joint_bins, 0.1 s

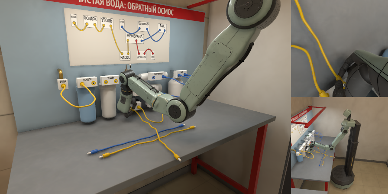R joints 1 27 88 -14 -92 -100, 700 -118 54, 32 -78 -54, 18 61 -77, 1, tips 22 41 129, 25 68 131, 8 54 76, -13 52 68. Torso joints 605. Base. Camera -41 609 396, 64 -73 -24, -76 -65 -1

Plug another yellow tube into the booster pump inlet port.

128 129 127 128 128 128 1 128 128 128 128 128 128 128 128 128 128 128 128 128 128 128 128
